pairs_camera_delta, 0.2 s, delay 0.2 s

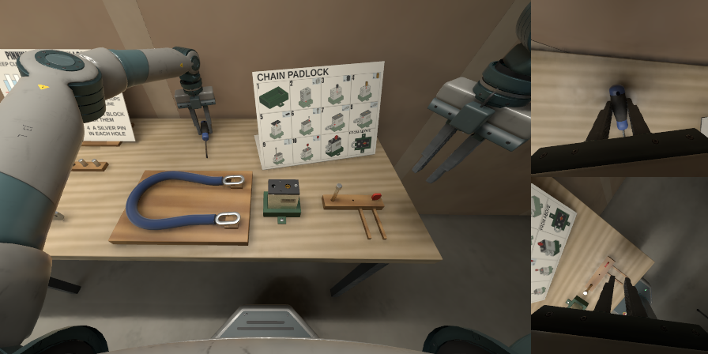R 338 -12 419, 0 64 77, 49 67 -56, 22. L -245 -189 813, 0 64 77, 97 -17 14, 33. Base. Head 0 50. Camera 517, 0 -64 -77

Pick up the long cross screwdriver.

R: position x=+0 y=+0 z=+0 | L: position x=+0 y=+10 z=-20 rotation rx=-0.1 ry=-10.6 rz=-12.6 grip=-10
